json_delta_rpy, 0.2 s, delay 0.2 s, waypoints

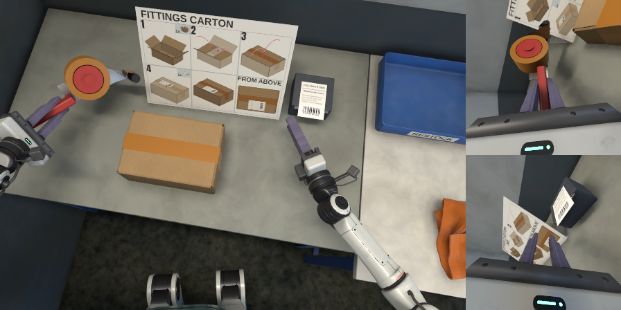R 597 -330 114, 94 26 -21, -16 -21 -96, 30. L 662 289 176, 83 -25 -51, -56 -34 -75, 22. Base. Camera 268 -148 995, 27 -1 -96, -6 -100 0

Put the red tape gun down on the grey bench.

{"right": {"position": {"x": -4.9, "y": -51.8, "z": -19.3}, "rotation": {"roll": 7.2, "pitch": -0.8, "yaw": -7.0}}, "left": {"position": {"x": 1.7, "y": -4.8, "z": -16.3}, "rotation": {"roll": -7.1, "pitch": 3.3, "yaw": 7.3}, "grip": 0.00}, "base": {"forward": 0.1, "left": -0.1, "turn_left": 0.0}}
